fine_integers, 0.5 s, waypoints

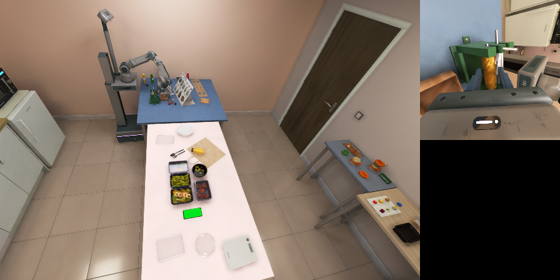R 404 -252 134, -72 4 -70, -70 3 72, 38. Base. Camera 398 -2323 1430, 27 64 -72, 96 -25 13
40416,-25192,13437,17121,-17996,-7615,3753,0,0,0

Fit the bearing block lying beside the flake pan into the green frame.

44395,-23855,19924,18382,-18192,-6968,4110,-7,0,0
